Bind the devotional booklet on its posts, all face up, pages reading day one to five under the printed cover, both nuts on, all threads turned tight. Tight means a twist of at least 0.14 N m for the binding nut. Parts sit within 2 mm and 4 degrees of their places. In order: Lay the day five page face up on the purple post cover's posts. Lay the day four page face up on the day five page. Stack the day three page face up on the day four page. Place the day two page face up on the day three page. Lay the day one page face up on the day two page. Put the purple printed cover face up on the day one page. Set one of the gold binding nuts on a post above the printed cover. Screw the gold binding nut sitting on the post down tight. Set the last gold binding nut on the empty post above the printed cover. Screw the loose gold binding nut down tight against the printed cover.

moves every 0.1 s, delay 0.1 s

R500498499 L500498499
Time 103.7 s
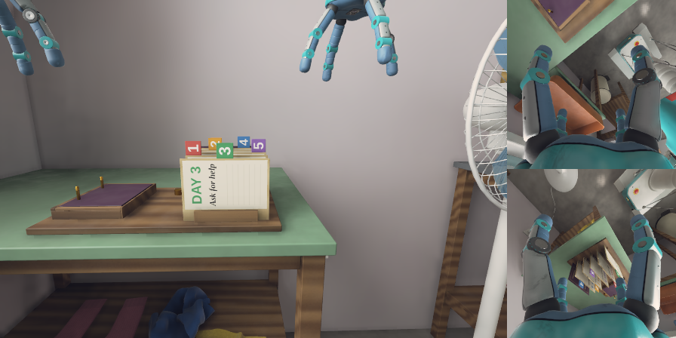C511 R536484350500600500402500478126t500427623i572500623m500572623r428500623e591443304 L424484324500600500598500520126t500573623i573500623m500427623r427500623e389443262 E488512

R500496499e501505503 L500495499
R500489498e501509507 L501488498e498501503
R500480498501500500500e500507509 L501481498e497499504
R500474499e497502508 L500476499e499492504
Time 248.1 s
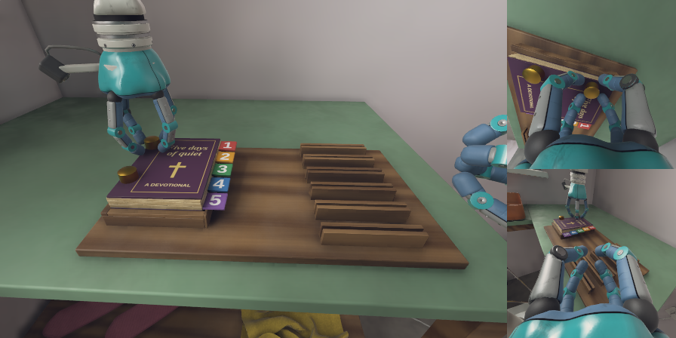C533 R545529293421513559554560559020t500483623i517500623m500516623r483500623e640505214 L462544333500600500408500540031t500523623i522500623m500478623r478500623e399468306 E512534

L500499499500462500500t500496500i495500500m500504500r505500500e500497500
L500499499500479500500t500494500i494500500m500506500r505500500
L500499500501493500500t500494500i494500500m500505500r505500500
Lt500495500i494500500m500505500r501500500
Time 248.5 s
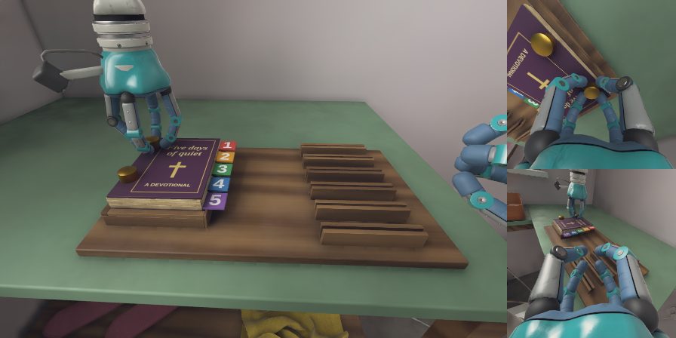C533 R545528293421513559554560559020t500483623i517500623m500516623r483500623e640505214 L462544333500600500400500495020t500517623i517500623m500483623r483500624e399467306 E512534

Lt500498499i498500499m500502499r502500499
L500499500500503500500t500490494i486500492m500514492r515500492
L500499500500515500500t500481488i475500483m500526483r527500483
L500499499500529500500t500476484i468500475m500533475r533500475
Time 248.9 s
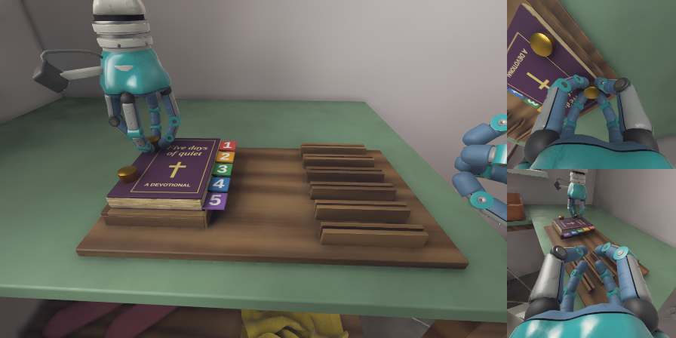C533 R545528293421513559554560559020t500483623i517500623m500516623r483500623e640505214 L462544333500600501400500496017t500515623i515500623m500484623r484500623e399467306 E512534

L500498499500544500500m500532476r532500476
L500498499500554500500i469500477
L500498499500558500500m500531477r532500477
L500498499500558500500
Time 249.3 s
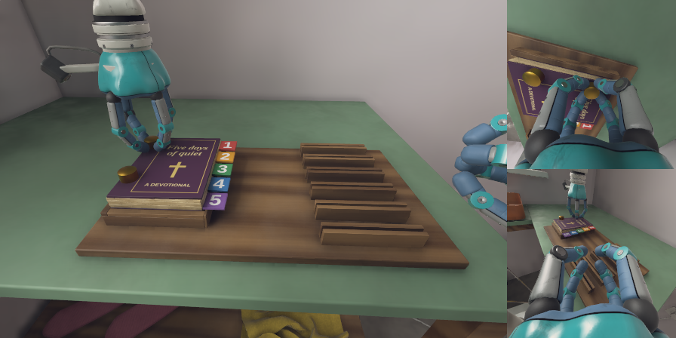C533 R545528293421513559554560559020t500483623i517500623m500516623r483500623e640505214 L462544333500600500422500562015t500514622i513500622m500486622r485500622e399468306 E512534

L500498499500558500500e500499500
L500498499500559500500
L500498499500559500500
L500498499500559500500
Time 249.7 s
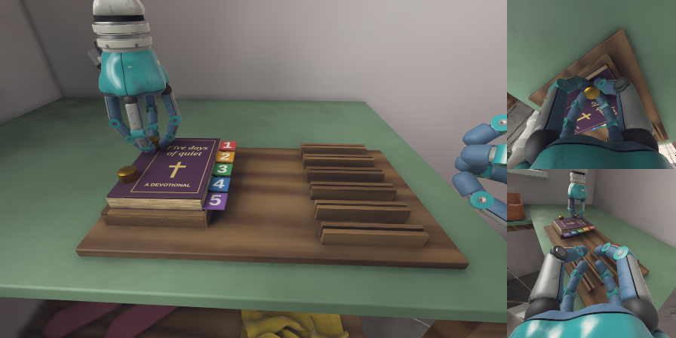C533 R545528293421513559554560559020t500483623i517500623m500516623r483500623e640505214 L462544333500600500498500600015t500514622i513500622m500486622r485500622e399468306 E512534

L500498499500559501500e500497500
L500498498500559501500
L500498498500559500500
L500498498500559500500
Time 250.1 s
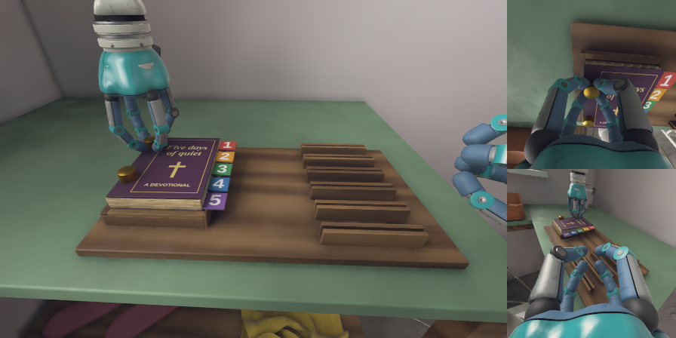C533 R545528293421513559554560559020t500483623i517500623m500516623r483500623e640505214 L462544333500600500576500565015t500514622i514500622m500486622r485500622e399468306 E512534

L500498498500559500500
L500498499500559500500
L499498499500558500500e500499500
L499498499500558501500
